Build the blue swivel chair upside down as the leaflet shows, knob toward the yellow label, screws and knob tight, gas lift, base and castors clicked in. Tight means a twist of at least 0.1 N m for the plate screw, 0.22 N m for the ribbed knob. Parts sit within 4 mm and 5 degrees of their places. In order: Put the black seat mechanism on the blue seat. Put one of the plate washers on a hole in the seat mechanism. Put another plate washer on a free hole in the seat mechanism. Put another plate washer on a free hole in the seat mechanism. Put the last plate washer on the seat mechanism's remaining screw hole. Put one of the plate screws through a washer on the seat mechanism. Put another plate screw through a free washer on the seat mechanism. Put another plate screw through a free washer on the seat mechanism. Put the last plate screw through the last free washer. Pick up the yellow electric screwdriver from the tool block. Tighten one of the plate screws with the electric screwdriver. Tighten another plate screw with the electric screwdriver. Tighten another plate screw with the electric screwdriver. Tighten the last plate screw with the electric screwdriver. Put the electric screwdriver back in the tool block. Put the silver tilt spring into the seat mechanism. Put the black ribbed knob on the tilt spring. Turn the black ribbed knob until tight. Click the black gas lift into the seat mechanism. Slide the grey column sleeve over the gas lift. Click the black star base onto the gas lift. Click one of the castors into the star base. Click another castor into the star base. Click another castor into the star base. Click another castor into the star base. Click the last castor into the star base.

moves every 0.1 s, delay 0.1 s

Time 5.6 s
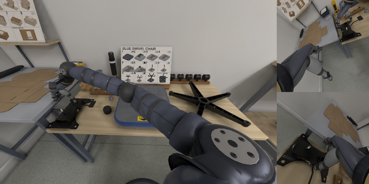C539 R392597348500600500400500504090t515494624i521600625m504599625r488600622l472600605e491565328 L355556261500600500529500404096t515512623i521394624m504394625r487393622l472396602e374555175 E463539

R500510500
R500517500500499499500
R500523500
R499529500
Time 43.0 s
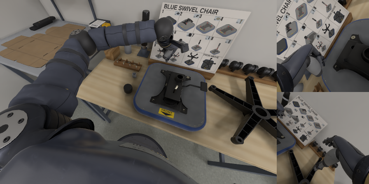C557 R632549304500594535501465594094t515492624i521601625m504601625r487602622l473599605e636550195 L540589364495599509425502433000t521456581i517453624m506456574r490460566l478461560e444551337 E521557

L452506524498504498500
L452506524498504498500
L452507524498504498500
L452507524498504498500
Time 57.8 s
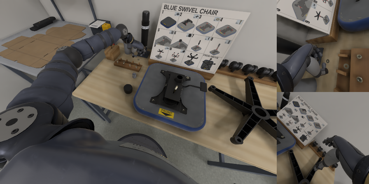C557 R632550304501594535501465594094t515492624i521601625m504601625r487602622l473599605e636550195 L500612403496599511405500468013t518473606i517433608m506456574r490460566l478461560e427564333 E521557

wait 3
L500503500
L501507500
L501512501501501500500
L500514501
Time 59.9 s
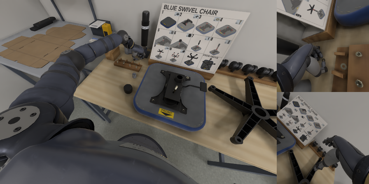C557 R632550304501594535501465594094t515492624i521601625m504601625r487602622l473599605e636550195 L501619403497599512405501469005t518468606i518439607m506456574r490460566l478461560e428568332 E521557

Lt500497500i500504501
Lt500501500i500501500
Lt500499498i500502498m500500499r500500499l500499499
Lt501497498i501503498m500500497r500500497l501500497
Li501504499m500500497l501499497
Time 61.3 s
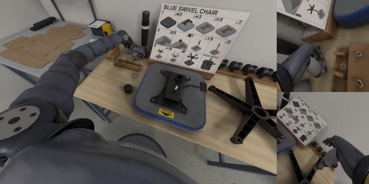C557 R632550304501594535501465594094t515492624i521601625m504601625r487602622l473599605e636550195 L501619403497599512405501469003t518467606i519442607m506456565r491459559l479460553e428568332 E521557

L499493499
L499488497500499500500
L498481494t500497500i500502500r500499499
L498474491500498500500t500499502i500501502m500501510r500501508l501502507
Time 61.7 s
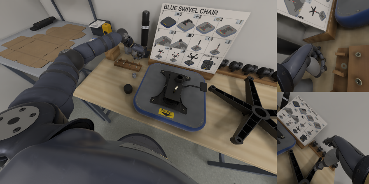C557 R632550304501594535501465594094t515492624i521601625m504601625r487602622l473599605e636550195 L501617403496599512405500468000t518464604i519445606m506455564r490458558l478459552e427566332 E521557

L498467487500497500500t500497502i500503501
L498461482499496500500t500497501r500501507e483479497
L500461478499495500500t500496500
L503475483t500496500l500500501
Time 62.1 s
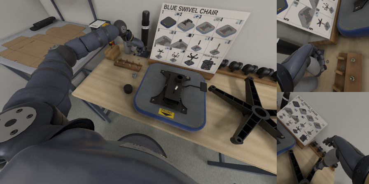C557 R632549304501594535501465594094t515492624i521601625m504601625r487602622l473599605e636550195 L500603397496599512407500464000t518461606i519448608m506457574r490460565l479461559e421560331 E521557

Lt500499499i500502499
Lt500499499i500503499m500500498r500500498l500500498
L500500500500500500500t500499498
L500502502t500500499i500501499m500500498r500500498
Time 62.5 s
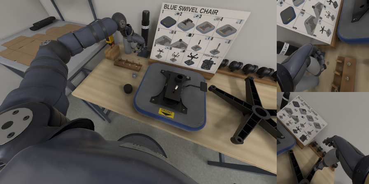C557 R632549304501594535501465594094t515492624i521601625m504601625r487602622l473599605e636550195 L500596393495599511408500462000t518460606i519448608m506457573r490460566l479461559e418557330 E521557

L501506506500501500500t500505500i499493500m500500501r501500500l500500501
L502514511500503500500t500511502i498487500m500500502r500500502
L503521516500504500500t500512501i498486500m500500502l500500502
L503526517500504500500
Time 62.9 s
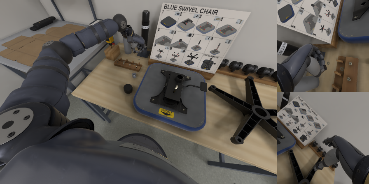C557 R632549304501594535501465594094t515492624i521601625m504601625r487602622l473599605e636550195 L501599395496599512407500464001t518465606i518442608m506457573r491460565l479461558e420558331 E521557

L502527517500503500500
L502522512500502500500
L501515507
L500508503
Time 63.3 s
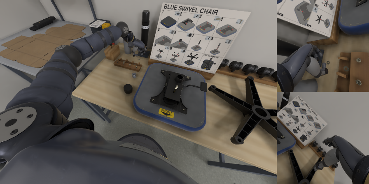C557 R632549304501594535501465594094t515492624i521601625m504601625r487602622l473599605e636550195 L502610402496599511405500468013t518473607i517433608m506457574r490460566l478461560e427563333 E521557

hold
hold
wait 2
L499503500
L498506500
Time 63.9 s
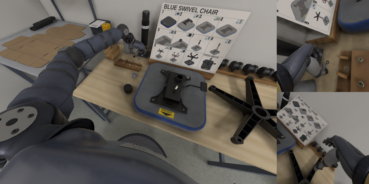C557 R632549304501594535501465594094t515492624i521601625m504601625r487602622l473599605e636550195 L502612403496599512405500468013t518473607i517433608m506457574r490460566l478461560e428564333 E521557

L498510501
L498513501
L499513500500501500500
L499511500
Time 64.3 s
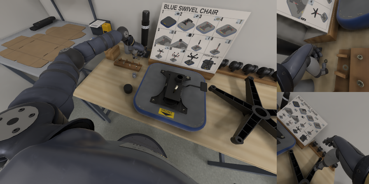C557 R632549304501594535501465594094t515492624i521601625m504601625r487602622l473599605e636550195 L501616403496599511405500468013t518473607i517433608m506457574r490460566l478461560e428566333 E521557

L500508500
L500505500
hold
hold
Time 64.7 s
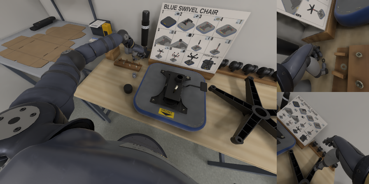C557 R632549304501594535501465594094t515492624i521601625m504601625r487602622l473599605e636551195 L501619403496599512405500469013t518473607i517433607m506457574r490460566l478461560e428568333 E521557

Lt500495500i500503501
Li500504501
hold
Lt500498500i500505501
Lt500498500
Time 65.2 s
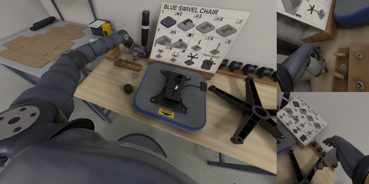C557 R632549304501594535501465594094t515492624i521601625m504601625r487602622l473599605e636550195 L501619403497599512405500469007t518469607i518436607m506457574r490460566l478461560e428568333 E521557

Li501505501
Lt500498499i501505500
Lt500497499i501505500
Lt500501500i500501500
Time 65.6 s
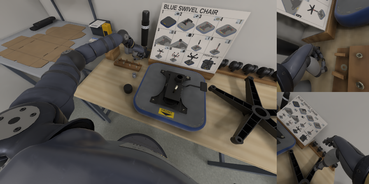C557 R632549304501594535501465594094t515492624i521601625m504601625r487602622l473599605e636550195 L502619403497599512405501469003t517467607i519441608m506457574r490460566l478461560e429568333 E521557

Lt500498499i500502499m500500499r500500499l501500499
Lt500497498i500503498m500500497r500500497l501500497
Lt500496498i500504499
Lm500500497r500500497l500500497
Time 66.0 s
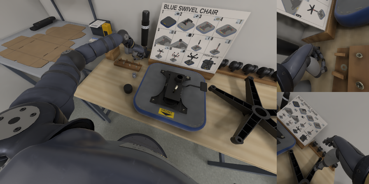C557 R632549304501594535501465594094t515492624i521601625m504601625r487602622l473599605e636550195 L502619403497599512405501469003t517467607i518442607m506457573r490460565l479461558e429568333 E521557

Lm500500497r500500497l500500498
Lt501496498m500500497l500500498
Lm500500497r500500497l501499498
hold
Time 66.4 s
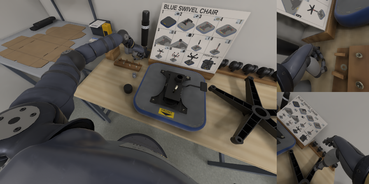C557 R632549304501594535501465594094t515492624i521601625m504601625r487602622l473599605e636550195 L502619403497599512405501469003t517467607i518442608m507456569r490460561l479461555e428568333 E521557

L498501500m500500497r500499498l500499498
L498499500
L499496500
L499492499m500499499r500499499l500499499
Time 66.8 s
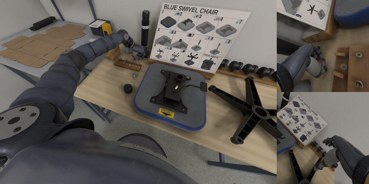C557 R632549304501594535501465594094t515492624i521601625m504601625r487602622l473599605e636550195 L501619403496599512405500469002t518467607i518442608m507456565r490459559l479459553e428567332 E521557

L498486497500499500500t500497499i501503499e493489500
L495479493500498500500r499499499e487488498
L494473488500497500500t499498502i500503501m500501510r500501508l501502507e483486497
L494470482500496500500t500498502
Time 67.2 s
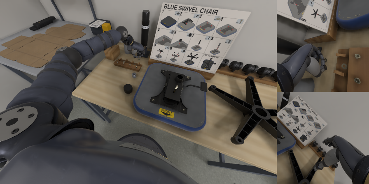C557 R632549304501594535501465594094t515492624i521601625m504601625r487602622l473599605e636551195 L500613402496599512405500468000t518462605i520447606m507456564r490458558l478458552e425564332 E521557

L498468476500496500500t500497501l500502506
L501477479499497500500t500496500
L501491490t500499499i500502499
Lt500498498i501503498m500500498r500500498l500499498
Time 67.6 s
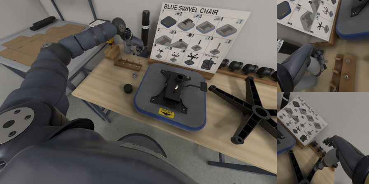C557 R632549304501594535501465594094t515492624i521601625m504601625r487602622l473599605e636551196 L499601393495599512407500462000t518460607i519448608m507457574r490459566l479461559e417558330 E521557

Lm500500497r500500497l501500497
L500501502t500499499i500502499l501500498
L501504505500501500500t500504501i499495500m499500500r499500500l501500500
L503508510500502500500t500510501i498488500m500500502r500500502l500500502
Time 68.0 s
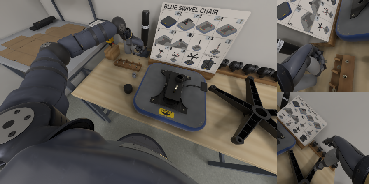C557 R632549304501594535501465594094t515492624i521601625m504601625r487602622l473599605e636551195 L499601393495599511407500462000t517460606i519449607m507457571r490459563l479461557e418558330 E521557

L505514514500503500500t500512500i498485500m500500502r500500502
L505517516500503500500t500509500m500500502r500500502l500500502
L505519516501503500500
L504517513501503500500
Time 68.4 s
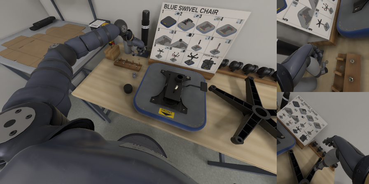C557 R632549304501594535501465594094t515492624i521601625m504601625r487602622l473599605e636551195 L501606398496599511406499466011t517472606i517434607m506457573r490460565l479461559e423561332 E521557

L502512508
L500507503500501500500
L500503501
hold
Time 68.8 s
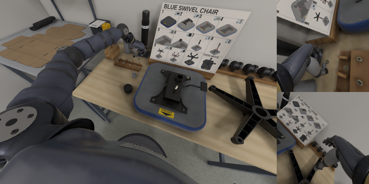C557 R632549304501594535501465594094t515492624i521601625m504601625r487602622l473599605e636551195 L502612402496599511405500469013t518473606i517433608m506457574r490460566l479461560e427564333 E521557

hold
hold
hold
L499502500
L499506501
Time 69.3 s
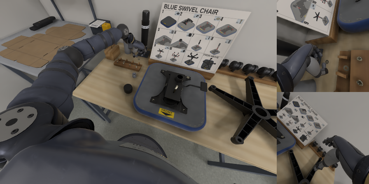C557 R632549304501594535501465594094t515492624i521601625m504601625r487602622l473599605e636551195 L502612403496599511405500469013t518473606i517433608m506457574r490460566l479461560e428564333 E521557

L499511502
L499513502
L499513501
L500510500
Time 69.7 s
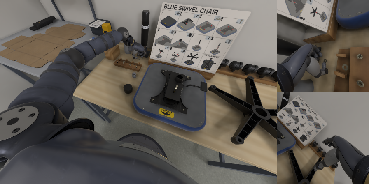C557 R632549304501594535501465594094t515492624i521601625m504601625r487602622l473599605e636551195 L501617403496599511405500469013t518473606i517433608m506457574r490460566l479461560e428566333 E521557

L500507500
L500505500
hold
L499503500500499500500i500500501
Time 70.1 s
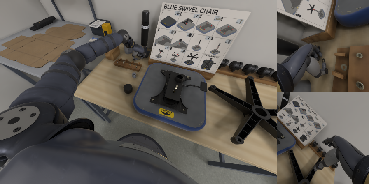C557 R632549304501594535501465594094t515492624i521601625m504601625r487602622l473599605e636551196 L502619403496599512405500469013t517473606i517433607m506457574r490460566l479461560e429567333 E521557

hold
L499502500500500500500
hold
Lt500496500i500503501
Lt500495500i500504501
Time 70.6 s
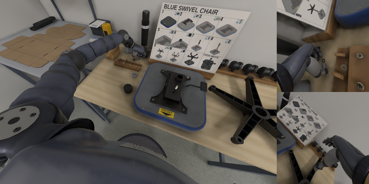C557 R632549304501594535501465594094t515492624i521601625m504601625r487602622l473599605e636551195 L502619403497599512405501468013t517473606i517433607m506457574r490460566l479461560e428567333 E521557

Li500504501
L499503500i500505500
Lt500498500i500505500
hold
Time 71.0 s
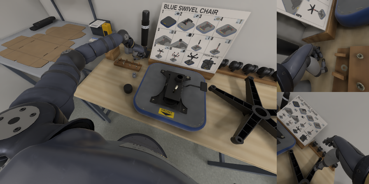C557 R632549304501594535501465594094t515492624i521601625m504601625r487602622l473599605e636551195 L502619404497599512405501468005t517468606i518439607m506457574r490460566l479461560e429567333 E521557

Lt500498500i500504501
Lt500497500i500504501
Lt500501499i500500501
Lt500499498i500502499m500500499r500500499l500500499
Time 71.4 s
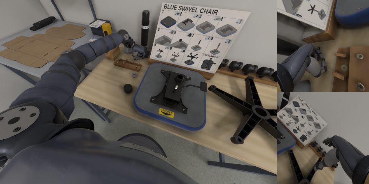C557 R632549304501594535501465594094t515492624i521601625m504601625r487602622l473599605e636551196 L502619404497599512405501468002t517467607i518441608m506457574r490460566l479461560e429567333 E521557

Lt501497498i501503498m500500497r500500497l500500497
Lt501497499l501500497
Lt500496499m500500497r500500497
Li500503499m500500497r500500497l501499498
